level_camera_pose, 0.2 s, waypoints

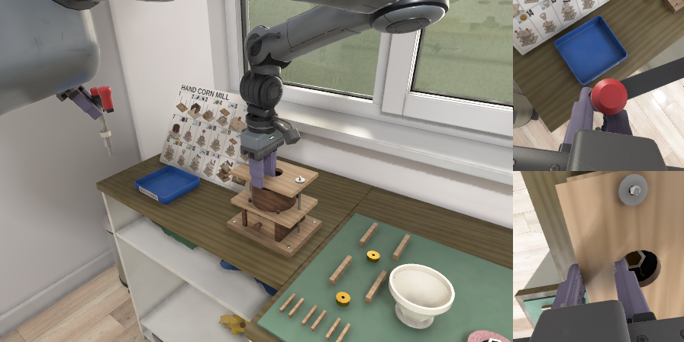R 3 419 721, 0 100 1, 62 0 79, 34. L -438 322 929, 57 82 7, 12 0 -99, 15. Base. Camera 1366, -1 49 87, 100 3 0
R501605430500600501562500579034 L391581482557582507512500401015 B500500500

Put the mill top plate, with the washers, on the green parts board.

R501599430500600501562500579000 L391580482557582506512500401000
